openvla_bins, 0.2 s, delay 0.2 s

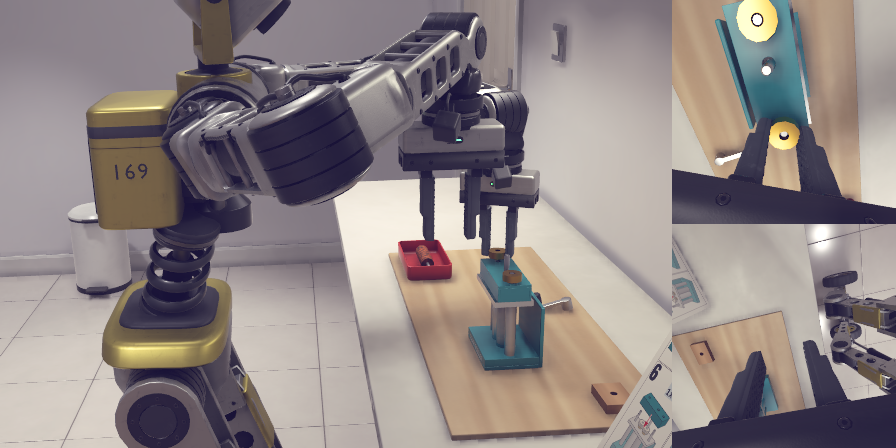R 129 5 967, 3 96 29, -100 4 -4, 36. L 248 37 1297, 3 96 29, -93 -8 36, 25. Base. Camera 581, -3 -96 -29

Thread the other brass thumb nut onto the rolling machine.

128 128 128 128 128 128 84 128 128 128 130 213 156 0 128 128 128
